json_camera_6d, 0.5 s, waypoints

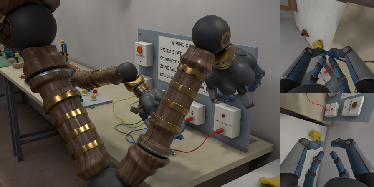R 281 -2 938, 46 44 77, 84 -49 -22, 38, tips 0 -29 179, 29 0 179, 0 28 179, -29 0 179. L 131 134 1195, 64 74 -19, -77 62 -16, 19, tips 0 22 179, 17 0 177, 0 -17 177, -20 -1 179. Base. Camera 632, -1 -95 -30
{"right": {"position": [0.281, -0.002, 0.938], "rotation": [-0.284, -0.751, 0.596, 0.841, -0.493, -0.221], "gripper": 0.038, "thumb": [0.000, -0.029, 0.179], "index": [0.029, 0.000, 0.179], "middle": [0.000, 0.028, 0.179], "ring": [-0.029, 0.000, 0.179]}, "left": {"position": [0.131, 0.134, 1.195], "rotation": [0.005, -0.247, -0.969, -0.766, 0.621, -0.162], "gripper": 0.019, "thumb": [0.000, 0.022, 0.179], "index": [0.017, 0.000, 0.177], "middle": [0.000, -0.017, 0.177], "ring": [-0.020, -0.001, 0.179]}, "base": [0.000, 0.000, 0.000]}

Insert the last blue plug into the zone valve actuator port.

{"right": {"position": [0.281, -0.002, 0.938], "rotation": [-0.284, -0.751, 0.596, 0.841, -0.493, -0.221], "gripper": 0.038, "thumb": [0.000, -0.029, 0.179], "index": [0.029, 0.000, 0.178], "middle": [0.000, 0.028, 0.179], "ring": [-0.029, 0.000, 0.179]}, "left": {"position": [0.167, 0.051, 1.195], "rotation": [0.457, -0.299, -0.837, -0.452, 0.733, -0.508], "gripper": 0.016, "thumb": [0.000, 0.019, 0.178], "index": [0.017, 0.000, 0.177], "middle": [0.000, -0.017, 0.177], "ring": [-0.016, 0.002, 0.177]}, "base": [0.000, 0.000, 0.000]}
